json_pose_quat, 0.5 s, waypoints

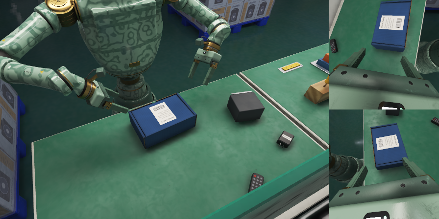R 443 -159 988, 6 71 -70, 99 4 12, 100. L 447 186 980, 30 -57 -76, -94 -4 -34, 100. Base. Camera 1015 -239 1536, -62 29 -73, 43 90 -1
{"right": {"position": [0.443, -0.159, 0.988], "rotation": [0.236, -0.622, -0.681, -0.306], "gripper": 0.100}, "left": {"position": [0.447, 0.186, 0.980], "rotation": [0.090, 0.641, -0.686, 0.333], "gripper": 0.100}, "base": [0.000, 0.000, 0.000]}

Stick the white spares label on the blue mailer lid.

{"right": {"position": [0.444, -0.159, 0.986], "rotation": [0.235, -0.622, -0.682, -0.306]}}
